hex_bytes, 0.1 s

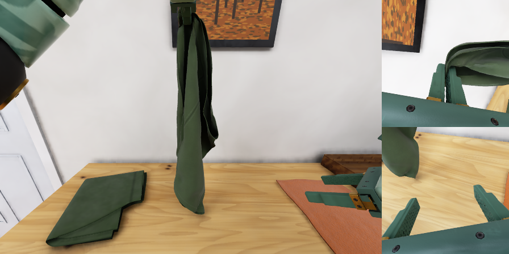R 304 242 249, -42 61 67, 85 0 53, 87. L -9 -141 411, 4 36 93, -2 93 -36, 5. Base. Head 0 20. Camera 1274, 0 34 94, 100 0 0

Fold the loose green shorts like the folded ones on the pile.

800800800800800800369800800800800800800FFF800800800800800
